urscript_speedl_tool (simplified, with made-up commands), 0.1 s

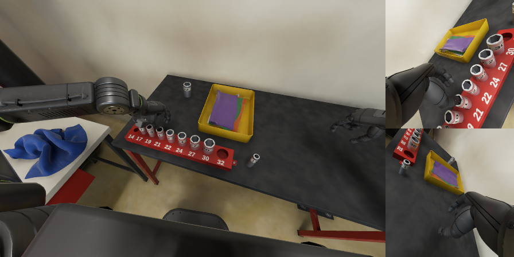R 466 324 229, 11 99 8, -61 0 80, 25, tips 12 13 105, 13 66 105, 5 37 62, -8 34 56, -18 33 50. L -119 371 313, -1 100 0, -64 0 -77, 29, tips 12 -19 104, 20 -61 105, 5 -61 105, -9 -34 55, -18 -33 50. Base. Head 8 52. Camera 502, 0 79 61, 100 0 0

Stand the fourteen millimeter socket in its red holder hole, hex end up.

right: speedl(in_tool([0.000, 0.000, 0.000, 0.00, 0.00, 0.00]), a=5)
right: rq_move(176)
right: set_thumb([0.000, 0.000, 0.000])
right: set_index([0.000, 0.000, 0.000])
right: set_middle([0.000, 0.000, 0.000])
right: set_ring([0.000, 0.000, 0.000])
right: set_little([0.000, 0.000, 0.000])
left: speedl(in_tool([0.143, -0.061, -0.007, 0.04, -0.01, 0.09]), a=5)
left: rq_move(159)
left: set_thumb([0.000, 0.000, 0.000])
left: set_index([0.000, 0.000, 0.000])
left: set_middle([0.000, 0.000, 0.000])
left: set_ring([0.000, 0.000, 0.000])
left: set_little([0.000, 0.000, 0.000])
set_base([0.000, 0.000, 0.00])
set_head([0.00, 0.00])
